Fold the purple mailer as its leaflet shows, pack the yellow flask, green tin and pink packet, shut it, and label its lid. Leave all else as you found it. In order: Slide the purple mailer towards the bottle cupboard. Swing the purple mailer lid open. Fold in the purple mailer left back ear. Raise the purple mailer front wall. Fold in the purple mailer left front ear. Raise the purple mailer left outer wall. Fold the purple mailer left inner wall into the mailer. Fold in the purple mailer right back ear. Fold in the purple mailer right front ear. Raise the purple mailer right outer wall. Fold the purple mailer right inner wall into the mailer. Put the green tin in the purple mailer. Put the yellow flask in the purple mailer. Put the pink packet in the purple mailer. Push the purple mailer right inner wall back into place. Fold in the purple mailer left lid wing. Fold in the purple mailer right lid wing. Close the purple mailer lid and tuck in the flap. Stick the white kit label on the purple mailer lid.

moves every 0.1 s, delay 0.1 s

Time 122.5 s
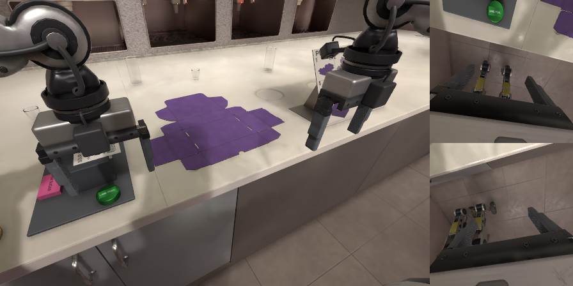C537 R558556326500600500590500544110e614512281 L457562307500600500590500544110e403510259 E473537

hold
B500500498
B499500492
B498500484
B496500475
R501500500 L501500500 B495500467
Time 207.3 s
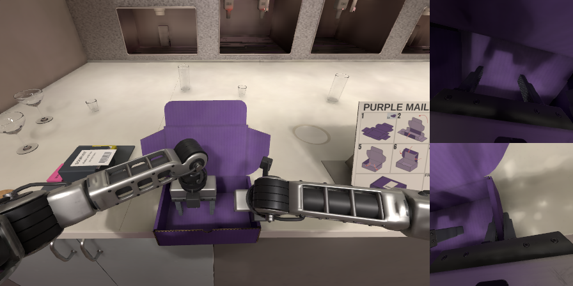C538 R525621332500586552600500500010e594564284 L487626329500600502600500502076e426571291 E499538

R500521499
hold
R500518499498501500514
hold
hold
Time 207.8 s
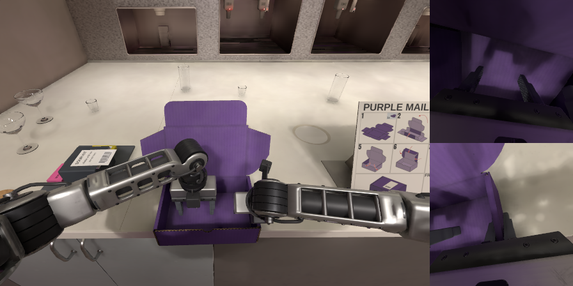C538 R525623332499586551600500500011e594565284 L487626330500600502600500502076e426571291 E499538

hold
R501514501
hold
hold
hold
R501504501502500499500
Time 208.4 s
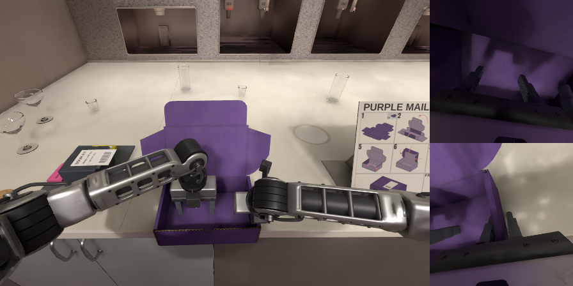C538 R525623332499587549600501500024e594565284 L487625329500600502600500502076e426571291 E499538

R501496501502499499476
R501495502
R500497502
hold
L498512498499501500486
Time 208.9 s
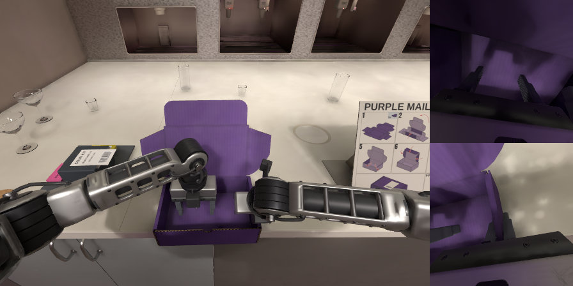C538 R525622331499587549600500501009e594564284 L487625329500600501600500501076e426570290 E499538

L498502498
R500501501500500500500 L500501501500500500500
hold
hold
hold
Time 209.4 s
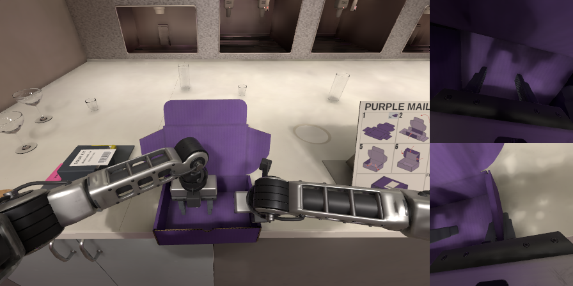C538 R525622331499587549600500502009e594564283 L487625329500600500600500501062e426570290 E499538

L499501500500500500503
R500501499 L499500500500500500497
L499491500500500500495
L499477499500500500507
L498462498503500500500
